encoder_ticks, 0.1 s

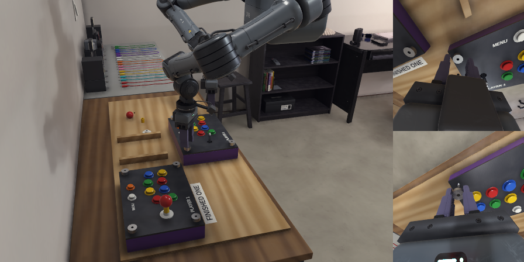R joints 75 36 -126 135 -64 -39 -160, 193 -178 113, -1 0 -100, 28 96 0, 23. L joints 72 24 -106 104 -71 -22 134, 363 91 104, 0 0 -100, -57 -82 0, 37. Torso joints 709. Base. Camera 597 1168 720, -22 -86 -46, -97 25 0
2900,2461,615,3584,1324,1600,222,23,2865,2327,841,3233,1243,1799,3568,37,709,0,0,2048

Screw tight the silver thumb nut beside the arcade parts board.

2895,2462,613,3578,1330,1597,215,18,2865,2327,841,3233,1242,1799,3568,37,709,0,0,2048
